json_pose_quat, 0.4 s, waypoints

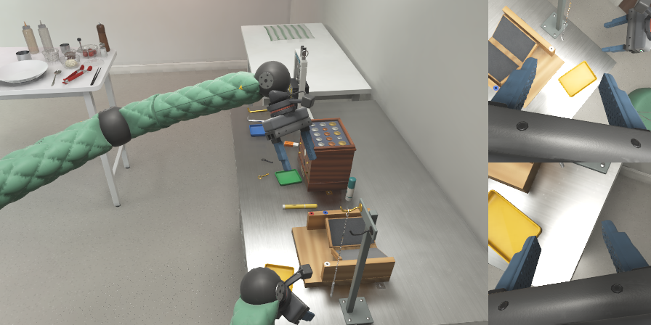R 910 133 120, 50 29 -82, 51 -86 0, 69. L 950 347 399, 24 -52 -82, -90 -43 1, 70. Camera 707 -415 981, 11 80 -60, 99 -15 -1
{"right": {"position": [0.910, 0.133, 0.120], "rotation": [0.079, -0.919, -0.253, -0.292], "gripper": 0.069}, "left": {"position": [0.950, 0.347, 0.399], "rotation": [0.163, 0.807, -0.508, 0.254], "gripper": 0.070}}

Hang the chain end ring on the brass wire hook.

{"done": true}
